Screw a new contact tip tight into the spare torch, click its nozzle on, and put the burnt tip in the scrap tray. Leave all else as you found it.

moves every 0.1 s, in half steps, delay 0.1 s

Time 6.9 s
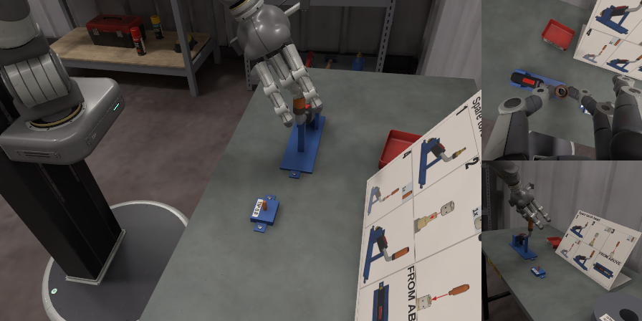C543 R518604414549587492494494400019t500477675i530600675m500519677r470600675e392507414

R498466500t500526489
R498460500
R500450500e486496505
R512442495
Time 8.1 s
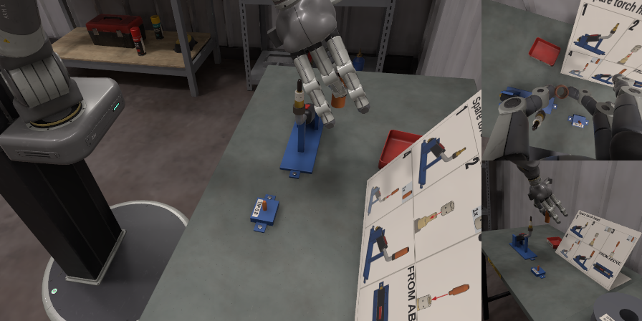C543 R535598399548587490489495401019t500477675i530600675m500519677r470600675e406516402

R491592457498508498500e515516479
R488598465498506500500
R490600471500506500500
R491598479500506498500
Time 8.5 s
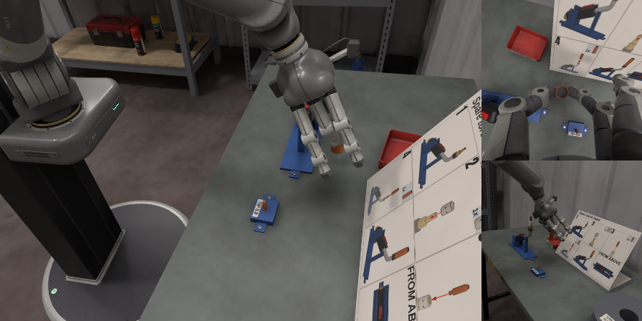C543 R534619389547587487484494401019t500477675i530600675m500519677r470600675e410521397

R493594488500506498500
R492582494
R496560496e524516499
R496538498498502500500e516512501
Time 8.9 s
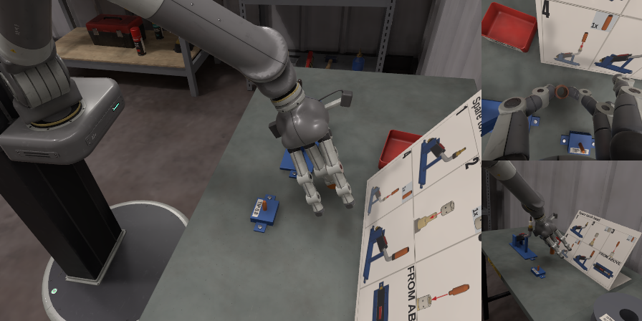C543 R533640385547587486480495402019t500477675i530600675m500519677r470600675e417526395

R498526502
R498520502
R498516500
R500512500
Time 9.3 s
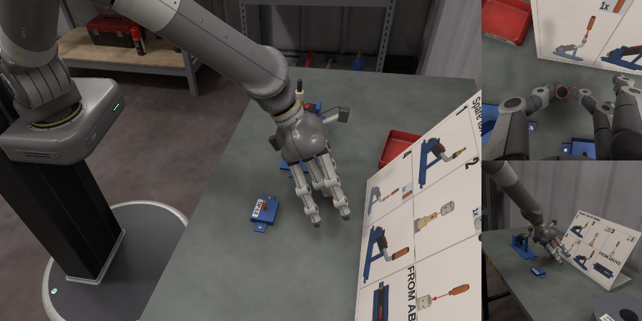C543 R532647385547587485479494402019t500477675i530600675m500519677r470600675e421528396

hold
hold
hold
Rt500513495m500479491
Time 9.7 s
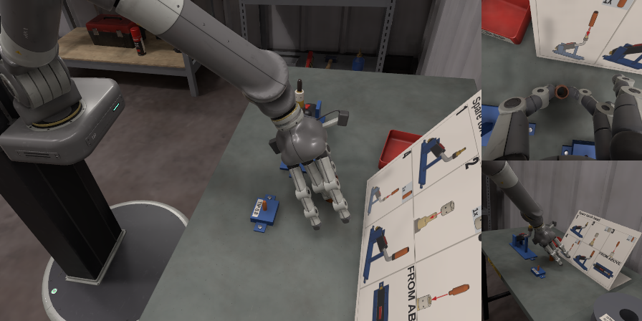C543 R533649385547587485479494402019t500477675i530600675m500519677r470600675e422528396

Rt500499500m500499500
Rt500498500m500501500
Rt500498500m500502500
Rt500497500m500503500
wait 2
Ri500511493m500503500r500511493
Ri500514491m500503500r500514491
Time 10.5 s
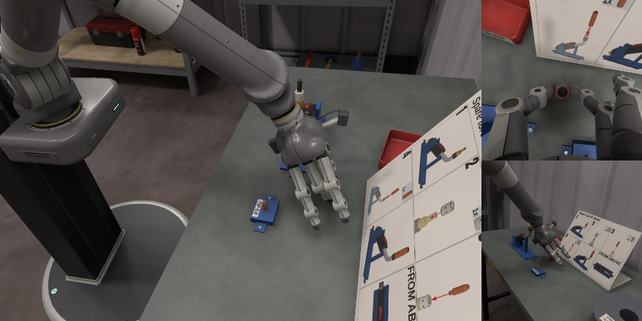C543 R533649385547587485479494402029t500472675i530602673m500524677r470602673e422528396

Rt500499501i500515490r500515490
R500490500t500498501i500514490m500502501r500514490
R500470500i500511491r500511491
R500452500502504500500
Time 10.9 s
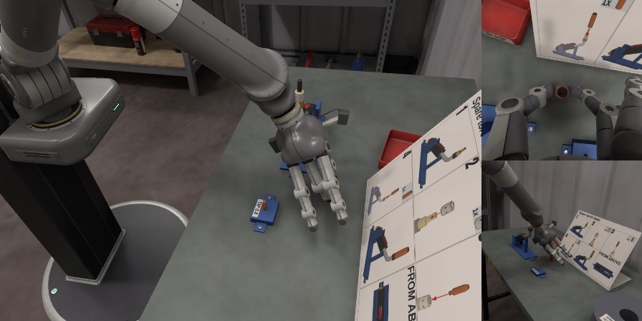C543 R533647385547587485479494402033t500471676i530619662m500527678r470619662e421528396

R500446500506508500500i500504496r500504496
R500438500512518505500
R500424504520530507500e482488497
R497420510523540509500e486488503
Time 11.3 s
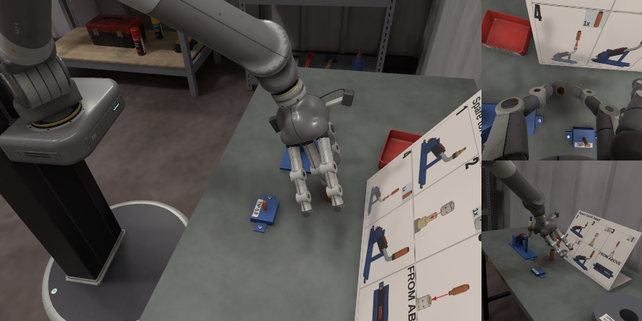C543 R532634385544589485469500405034t500471676i530624657m500527678r470624657e416524396

R495424512525544512500
R495432518523544511500
R493438522523546513500
R490444525521548513500
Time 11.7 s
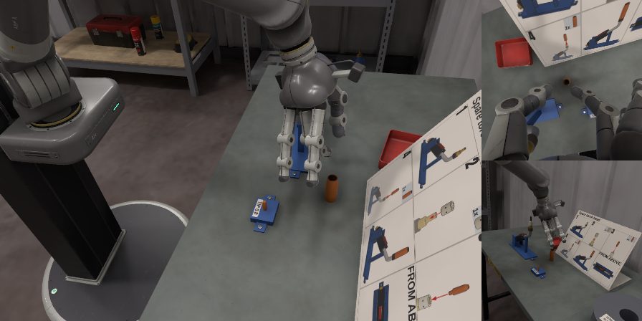C543 R531616389531595490435514425034t500471676i530624657m500527678r470624657e415521400

R490448525519548513500
R488450529517546515500
R486452533515548515500
R484456539513548515500e515502521
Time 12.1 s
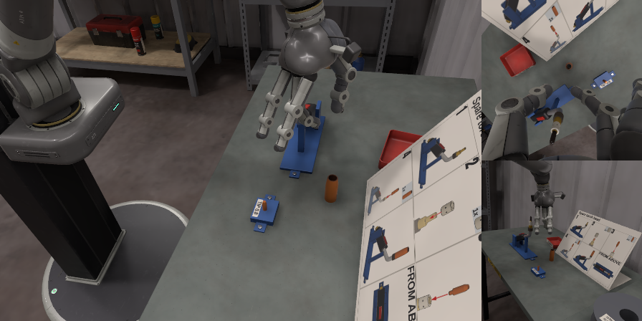C543 R528606395520598494414515452034t500471676i530624657m500527678r470624657e417521404

R479460547513548517500e515502519
R475466553511548517500e513498525
R472472562509548517500
R472488560507542514500
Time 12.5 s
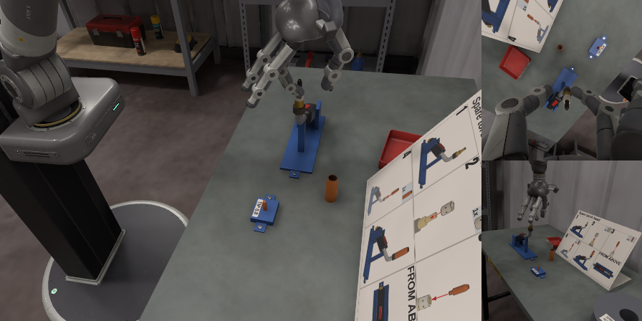C543 R522597408506600498400506493034t500471676i530624657m500527678r470624657e419520411

R479510543503530512500
R487526523502518508500
R495530510
R498522502
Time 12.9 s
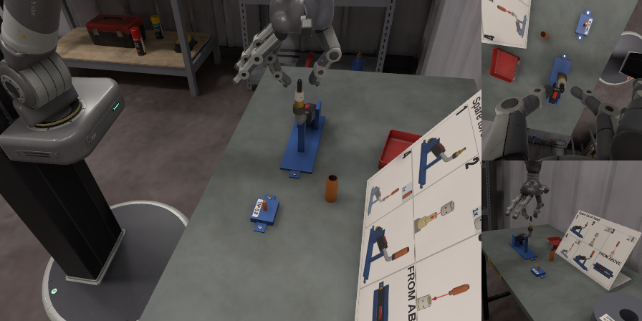C543 R519601414500600500400500509034t500471676i530624657m500527678r470624657e421520414

hold
hold
hold
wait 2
R500500502500496500500t500505500m500494500
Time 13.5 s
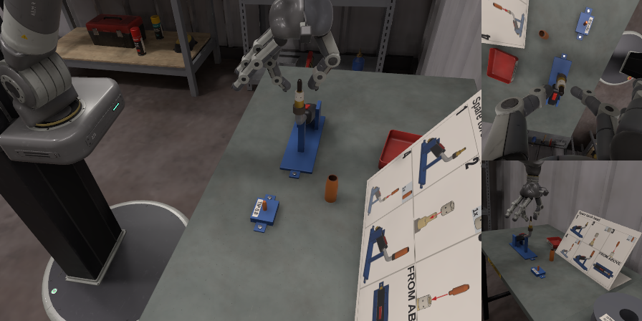C543 R519602414500600500400500508034t500471676i530624657m500527678r470624657e421520414

R502500502500494500500
R502500500500494500500t500505500m500494500
R500500500500496500500t500505500m500494500
R498498500500496500500t500505500m500494500
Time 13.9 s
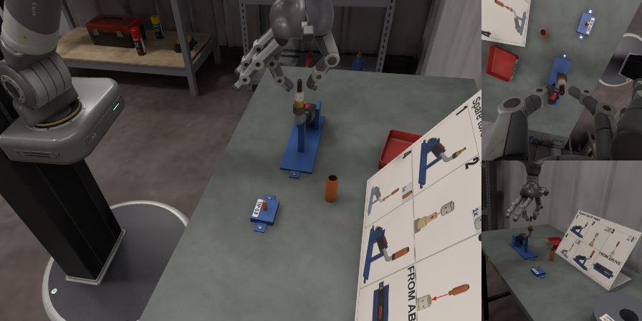C543 R519602414500600500400500505024t500475676i530624657m500522678r470624657e421520414

R500498500t500505500m500494500
R500500500500498500500t500505500m500494500
R500502500500498500500t500505500m500494500
R500500500500496500500t500505500m500494499
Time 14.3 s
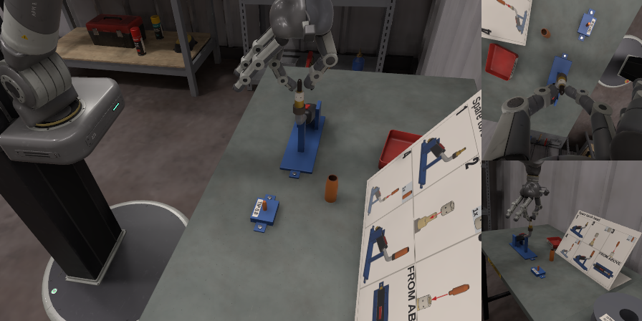C543 R519602414500600500400500502012t500480676i530624657m500515679r470624657e421520414

Rt500505500m500499499
R500500500500498500500t500505498i500499501m500489495r500500501
R500500500500496500500t500518491i500496504m500468483r500496504
Rt500530482i500493506m500452467r500493506
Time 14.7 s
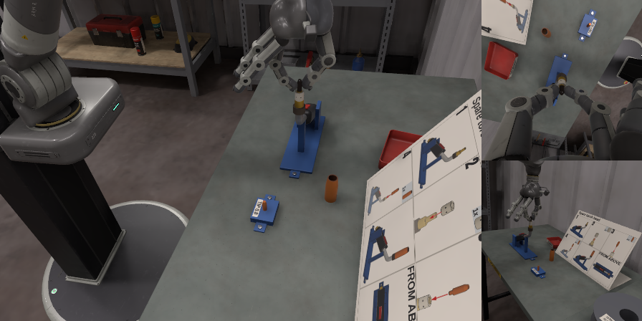C543 R519602415500600500400500500006t500484676i530624657m500514678r470625657e421520414

R500498500500490500500t500534479i500492506m500448461r500493506
R500498498500456500500i500492506r500492506
R500498498500418500500i500492506m500449462r500492506e499506480
R500496498500402498500i500492505r500492506
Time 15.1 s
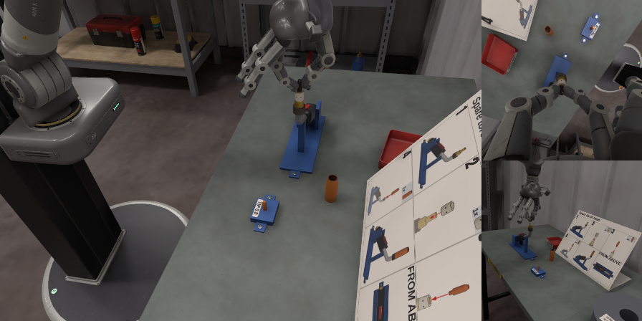C543 R519602415499600500401499484002t500486675i530616664m500511678r470617664e421520413

R500496500502400498500i500492505r500492505
R502496500500400500500i500492505r500492505
R502496500500400500500i500492505r500493504e501508480
R502496500500400500500i500492505r500493504
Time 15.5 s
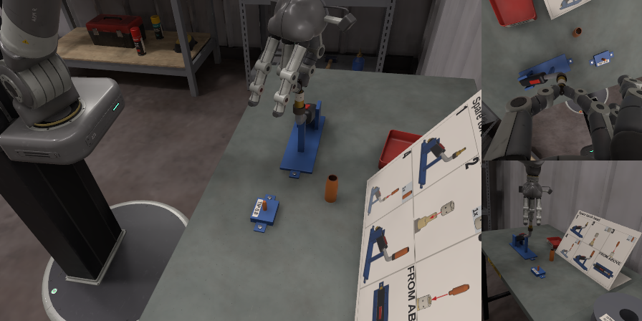C543 R519602414499600500440499420002t500486675i530606670m500512678r470607670e421522409

R502496500502400498500i500493504r500494503
R502496500502400498500e499508480
R502496500500400500500r500496502
R502496502500400500500
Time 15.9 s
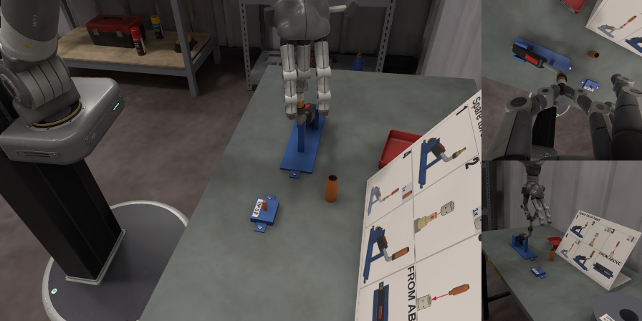C543 R519602414500600500514500401002t500486675i530598675m500511678r470599674e421523405

R502498502502400500500r500496501e501510480
R500498502502402500500e504516470
R500496502502404500500
R500496502502404500500
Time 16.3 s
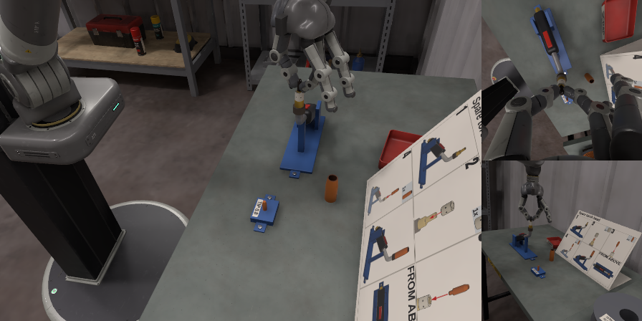C543 R519602414500600500584500446002t500486675i530597676m500511678r470595676e421526399

R500496502500404502500e505512484
R500496502500406502500
R500496502502406500500
R500498502500404500500e503512486
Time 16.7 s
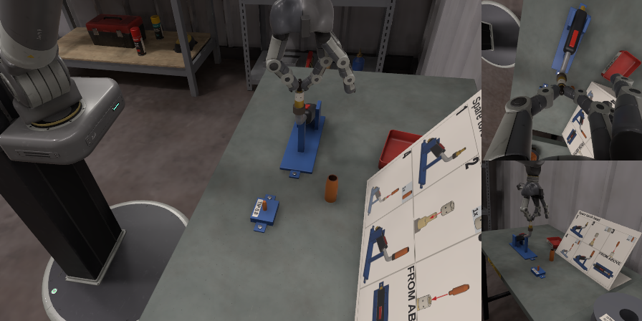C543 R519602414500600500598500518002t500486675i530597676m500511678r470595676e422528396

R500496502500406502500
R498496502500406502500
R498496502500404500500
R498496502500406500500e505510488
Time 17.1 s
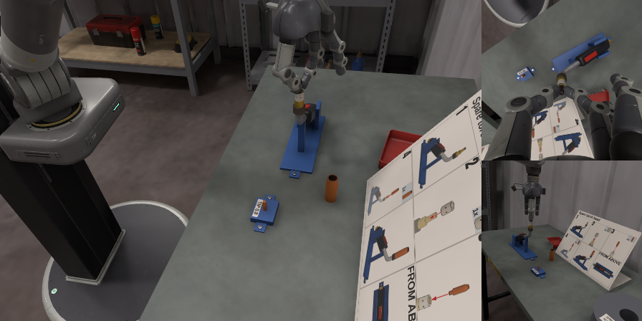C543 R519602414500600500568500574002t500486675i530597676m500511678r470595676e422530394

R498496502500406502500
R498496500500404502500
R498496500498404500500e504508492
R498496500498406500500
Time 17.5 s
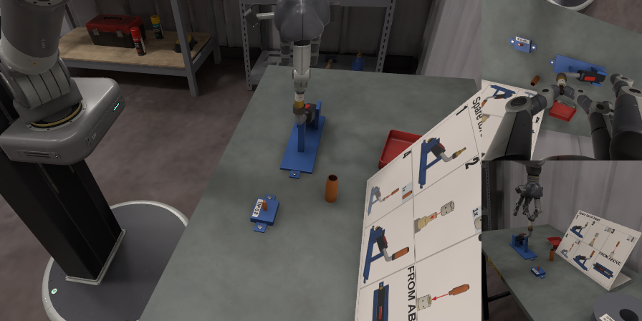C543 R519602414500600501490499600002t500486675i530597676m500511678r470595676e423532391

R498496500500406500500
R498496500500404500500e503510490
R498498500498408500500e507522478
R498498500498440500500
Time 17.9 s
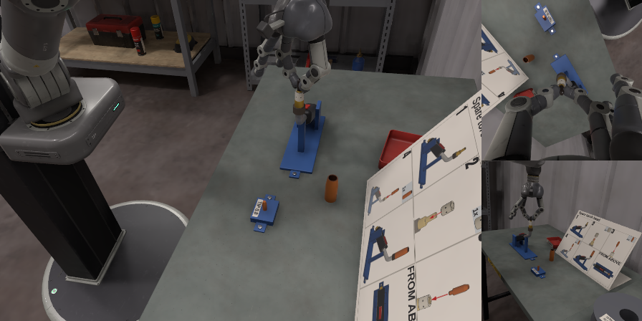C543 R519602415500600501426499567002t500486675i530597676m500511678r470595676e424536388

R500496498500478500500
hold
hold
R498498500498496498500t500528484m500454470
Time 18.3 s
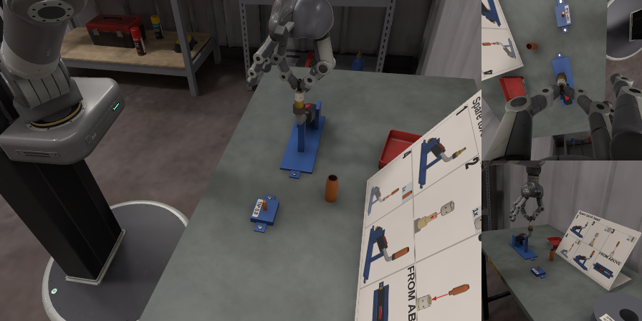C543 R519602415499600501415499552002t500486675i530597676m500511678r470595676e424536387

Rt500513494m500479490
R500496498500508500500t500499500m500500501
R500498498500526500500t500499500m500502500
R500500500500558500500t500498500m500502500e493476524
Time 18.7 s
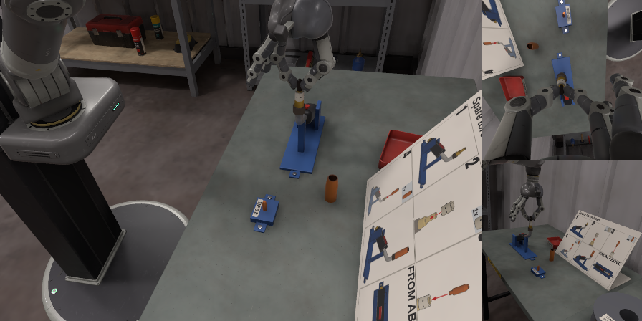C543 R519602415500600500417500555006t500484675i530597676m500513679r470595676e424536387

R498500500500586500500t500497500m500503499e487452553
R500498502498598500500t500494500i500511494m500506499r500512494e486446571
R500498500498600500500t500494500i500517490r500520489e488452573
R500498498500600498500t500497500i500516490m500503500e491466556
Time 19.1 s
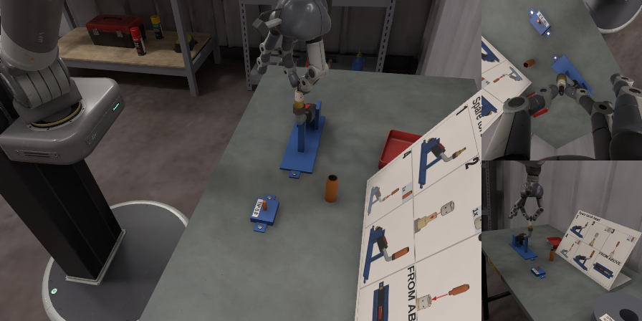C543 R519602415499600500459500591012t500481675i530599675m500517678r470597675e422528397

R500498498500600498500t500499501i500514490r500514490
R498500500500600500500i500512491r500511491
R500500500500600500500i500509492r500509493
R500498500500600500500
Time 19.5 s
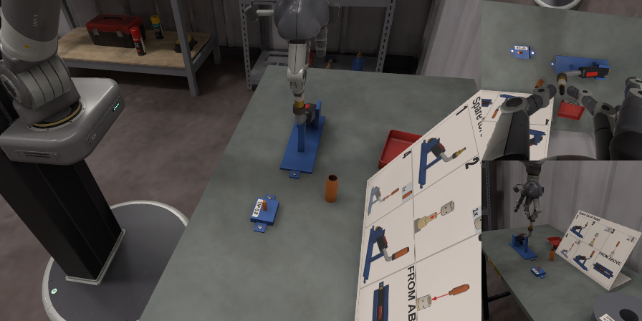C543 R519602414500600500535500594019t500478676i530619662m500520678r470618662e421523406

R500500500500598500500i500503497r500503498
R500500500500600500500i500503497
R500500502500600500500i500503497e497494512
R498500500500598498500i500503497
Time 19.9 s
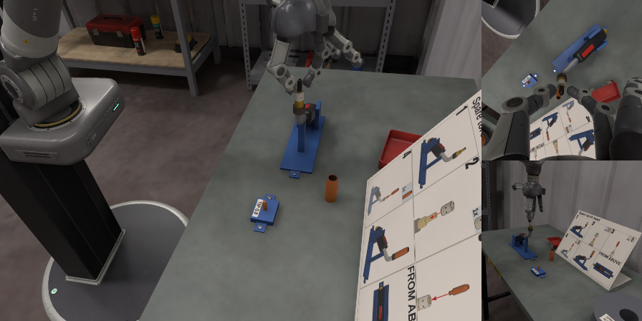C543 R519602414499600500591501541019t500478676i530620661m500520678r470624657e421521411

R498500500500600500500i500503497
R500498500500600500500i500506494
R502500500500600500500
R500500500500600500500
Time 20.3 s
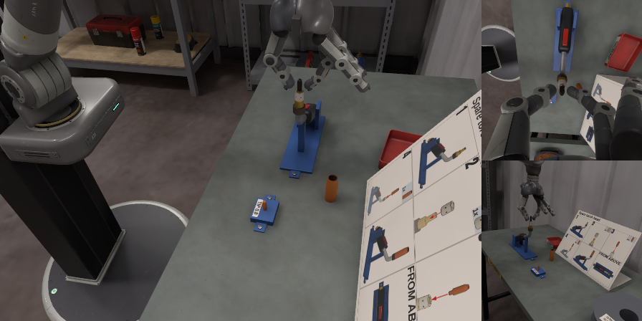C543 R519602415500600500590500456019t500478676i530618663m500520678r470624657e421520415

R500500500500600500500e499496512
R500500500500600500500
R500500500500600500500
R500500500498598500500
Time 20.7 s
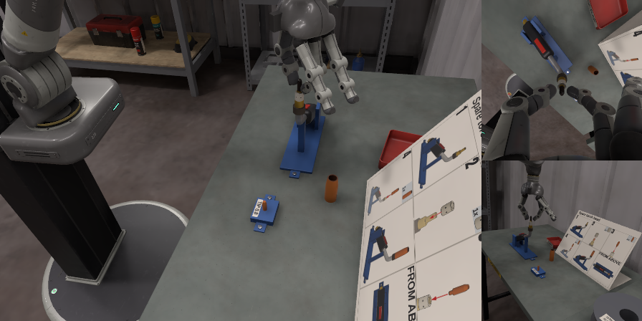C543 R519602414500600500533500405019t500478676i530619662m500520678r470624657e421519419

R500498502498598500500
R500498500500600500500
R500500500500600498500e497498510
R498500500500600500500
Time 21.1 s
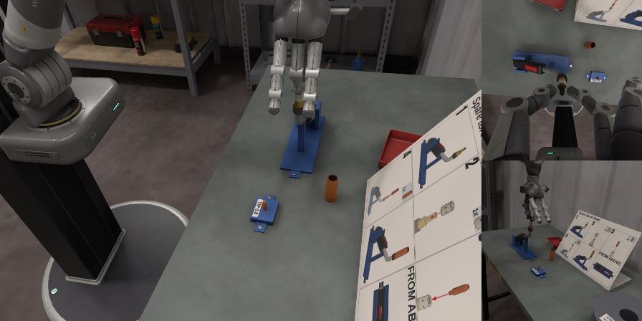C543 R519601414499600500466500406019t500478676i530619662m500520678r470624657e422518422

R498500500500600500500
R502500500498600500500
R500500500500600500500
R500500500500598500500
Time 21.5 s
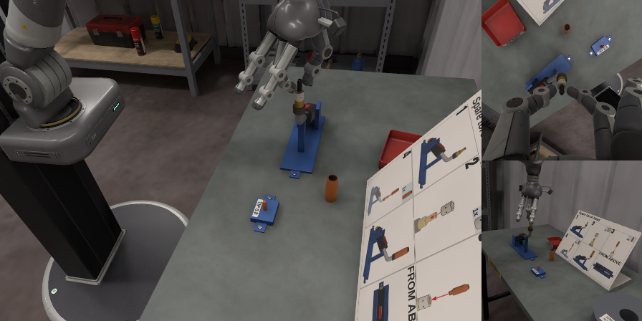C543 R519601414500600500409500458019t500478676i530619662m500520678r470624657e422518425

R500500500500572500500
R500500500500532500500
hold
hold
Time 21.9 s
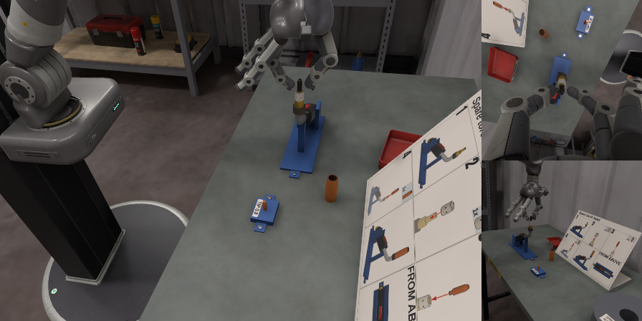C543 R519602415500600500400500509019t500478676i530619662m500520678r470624657e422518428

Rt500501500
R500500500498494500500t500506500m500496500
R500500500500492500500
R500500502500490500500t500506500m500496500
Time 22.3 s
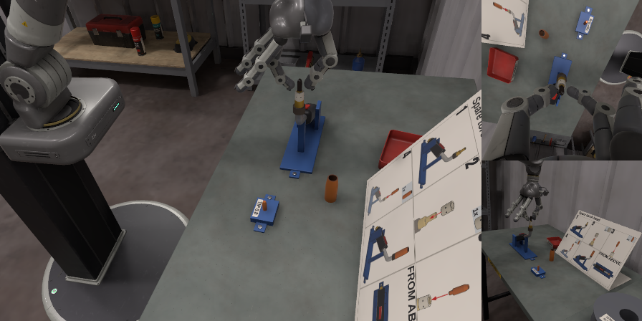C543 R519602414500600500400500507017t500479676i530619662m500519678r470624657e422518428

R500500500500490500500t500506500m500496500
R500500500500492500500t500501499m500496500
R500500500500486500500t500500499m500495500
R500500500500452500500t500508497i500505495m500490496r500499501
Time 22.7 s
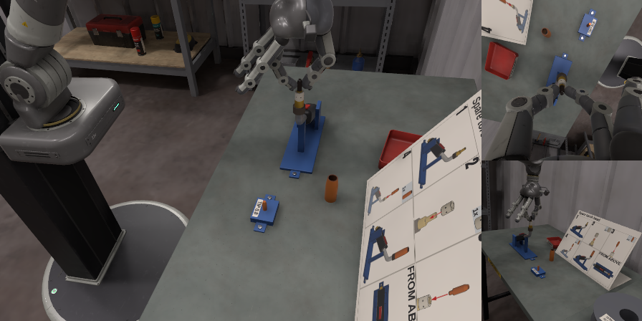C543 R519602415500600500400500501007t500484676i530619662m500515678r470624657e422518428

R500500500500416500500t500523490i500502498m500471484r500495504e497500480
R500500500500402500500t500534481i500498501m500455469r500493506
R500498498500400500500t500536478i500495504m500451463r500492506
R500498498500400500500i500495504m500450464r500492506
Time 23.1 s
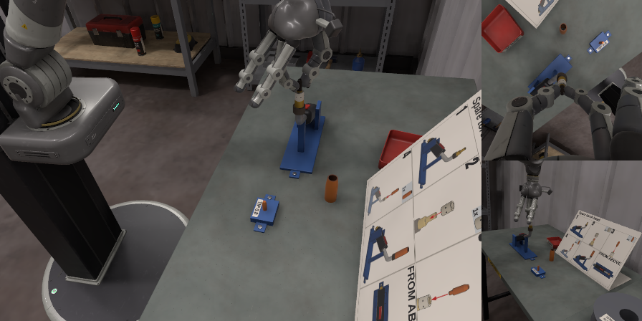C543 R519602415500600500414500448003t500486675i530616664m500513677r470620661e422518425

R500498498502400500500t500535479i500497502r500492506
R500498498500402500500i500498502r500492505
R500498498500402500500i500498501r500492505
R500498498502400500500i500498501r500492505e497504478
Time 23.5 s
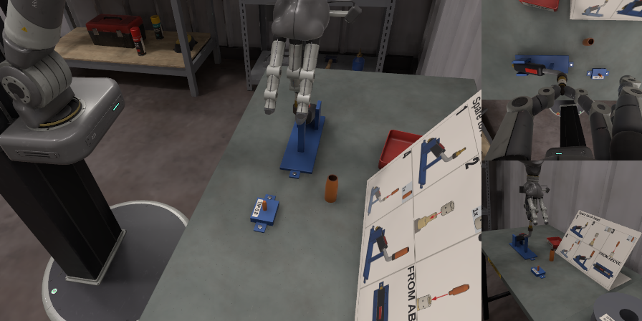C543 R519602415499600500475499403002t500487675i530610669m500513677r470611668e421518422

R502498498502400500500r500492505
R502498498500400498500r500492505
R502498500500400498500
R502498500502402500500
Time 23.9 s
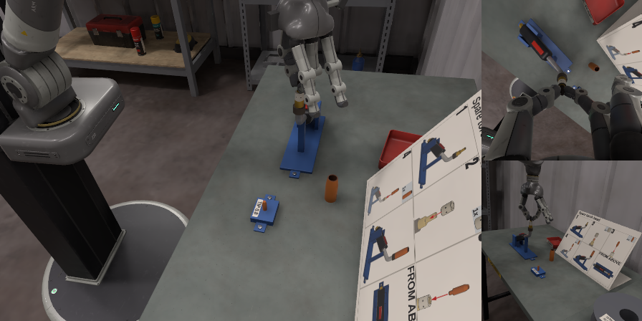C543 R518602414500600499551500414002t500487675i530603673m500513677r470601674e421519418

R502498500502402502500
R502498500500400500500e501508478
R502498502500400500500
R502498502500400500500
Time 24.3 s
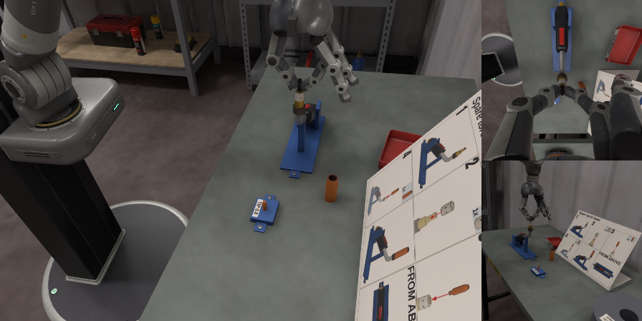C543 R518602414500600500597500474002t500487675i530603673m500513677r470598676e421520414

R502498502500400500500
R502498502500402500500
R502498502500402502500
R500498502500400502500e505510476
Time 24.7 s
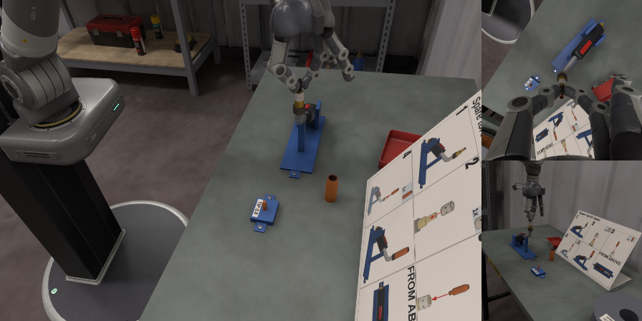C543 R519602414501600500587500549002t500487675i530603673m500513677r470598676e420521410

R500498504500400502500
R500498504502400500500
R500498504500400500500
R498498504500400500500
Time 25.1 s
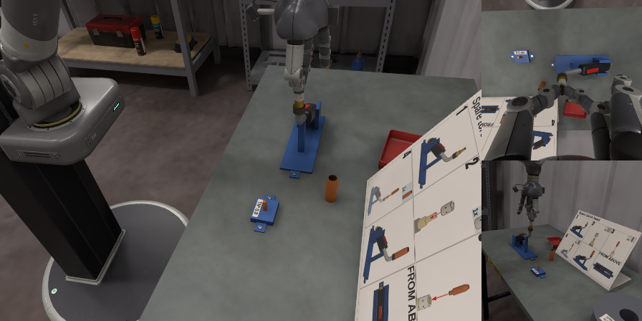C543 R519602414500600500528500596002t500487675i530603673m500513677r470598676e421523405

R498498502500400502500
R498498502500402502500e506518470
R498498502500400500500e507534444
R498498502500398500500e510548430
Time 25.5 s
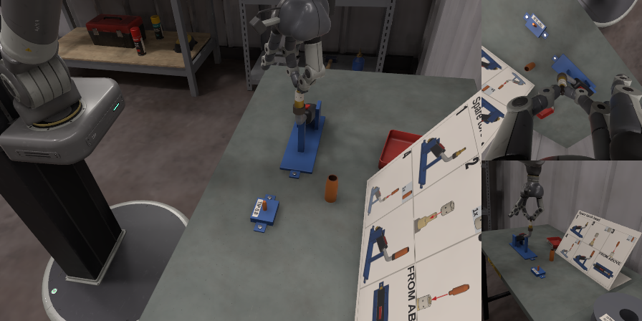C543 R519602414500600500452500588002t500487675i530603673m500513677r470598676e421525401

R498498502500428500500e509540448
R498498500500472500500
hold
hold
